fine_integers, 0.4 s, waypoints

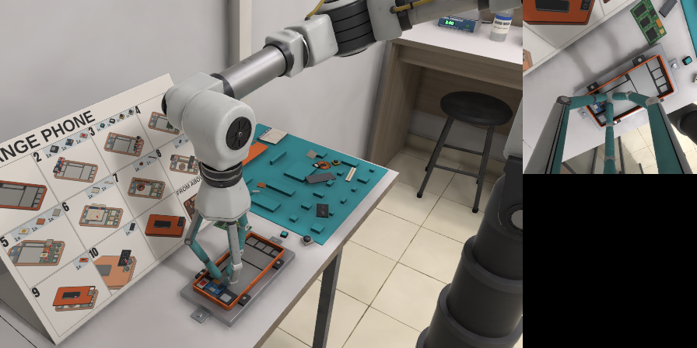R 395 231 30, 0 0 -100, -89 -46 0, 12, tips 0 -12 200, 11 6 200, -11 6 200. Base. Camera 50 680 626, 43 -70 -56, -84 -54 3
39546,23081,3023,-26859,16295,47,1169,0,-1229,19969,1076,579,19971,-1081,571,19963,0,0,0

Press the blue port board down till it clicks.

39410,23895,2972,-26848,16308,39,1211,0,-1242,19976,1112,588,19982,-1117,579,19974,10,-9,0
